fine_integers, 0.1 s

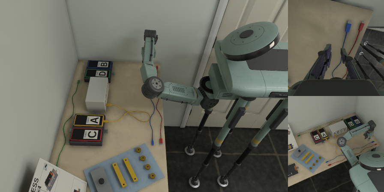R 570 -287 929, 0 1 -100, -98 -18 0, 28. Base. Camera 648 881 1983, -4 -65 -76, -100 0 5
56960,-28671,92924,-24060,20052,60,2811,0,0,0

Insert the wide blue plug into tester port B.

55030,-32356,91867,-22811,21574,-31,2811,4,0,0
